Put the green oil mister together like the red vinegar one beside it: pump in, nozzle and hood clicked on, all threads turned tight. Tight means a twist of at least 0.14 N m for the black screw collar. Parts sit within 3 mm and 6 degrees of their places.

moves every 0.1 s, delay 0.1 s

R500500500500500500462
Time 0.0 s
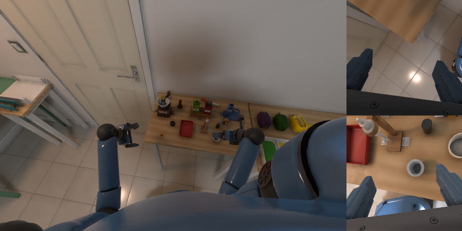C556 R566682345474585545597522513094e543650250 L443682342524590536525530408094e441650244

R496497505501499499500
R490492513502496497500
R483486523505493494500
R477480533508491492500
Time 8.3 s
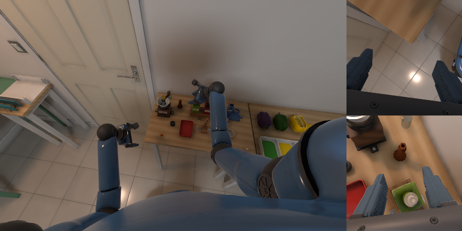C556 R525674404458581541532471590056e549640301 L443682342524590536525530408094e441650244

R478511497521457481500
R480511495522457481500
R481511492522457481500
R483512491520457480500
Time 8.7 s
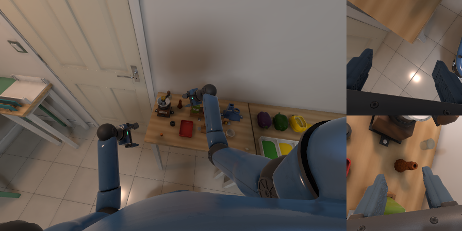C556 R515679402455581538463444574056e546641301 L443682342524590536525530408094e441650244

R484512489518457479500
R485512487514456477500
R487513485511456475500
R489513484508455475500
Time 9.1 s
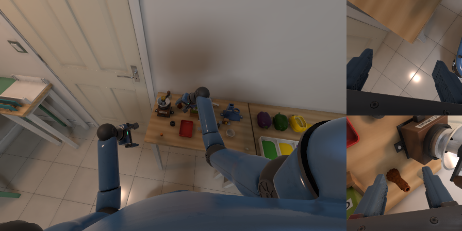C556 R508684398458585531414452516056e543641300 L443682342524590536525530408094e441650244

R490513482505455476500
R490512481502454476500
R491513479500454477500
R492514476497454479500
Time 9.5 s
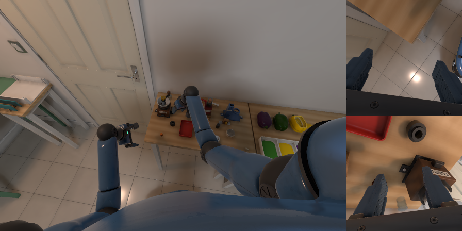C556 R504690390476596516414486450056e537638303 L443682342524590536525530408094e441650244

R492513475495456481500
R492511479495471487500
R493509484496488493500
R496504491498497497500
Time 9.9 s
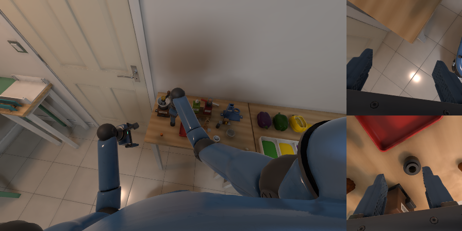C556 R500696380497600502456500410056e531637305 L443682342524590536525530408094e442650244

R499501497
hold
hold
R498506501500500500494
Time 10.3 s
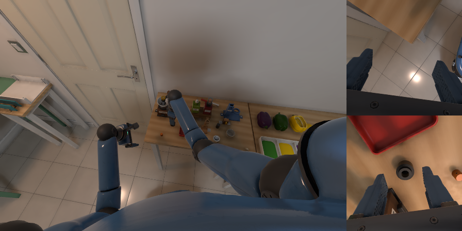C556 R499697378500600500458500409056e530637304 L443682342524590536525530408094e441650244

R496514502
R494520503
R494524503
R496523501
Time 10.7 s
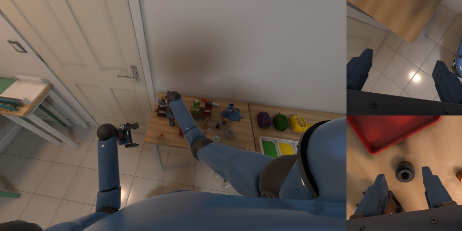C556 R498703379500600500458500409050e529635306 L443682342524590536525530408094e442650244

R498518500
R499511500
R500505500500501500480
R500502500
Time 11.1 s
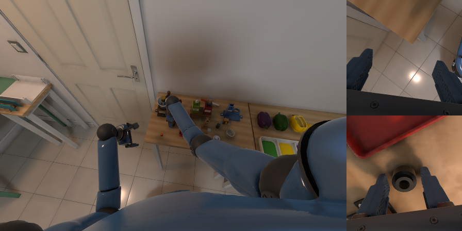C556 R496711379500600500458500409050e527634308 L443682342524590536525530408094e442650244

R500502500
R500502500500500500492
hold
hold
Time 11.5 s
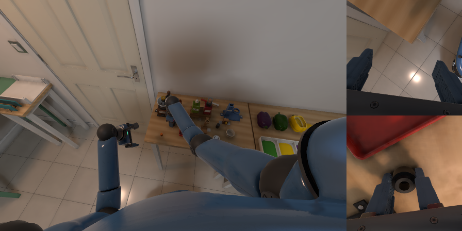C556 R496711380500600500458500409034e527633309 L443682342524590536525530408094e441650245

R500493500501497500500
R501484500500493500500
R502471501500482500500
R505462502500471500500
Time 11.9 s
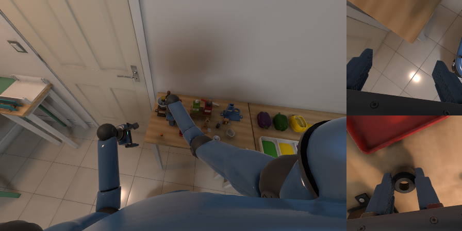C556 R497707379500600500466500406034e528634307 L443682342524590536525530408094e442650244

R511456505500461500500
R517455509499455500500
R523459514499452500500
R529464517500451500500
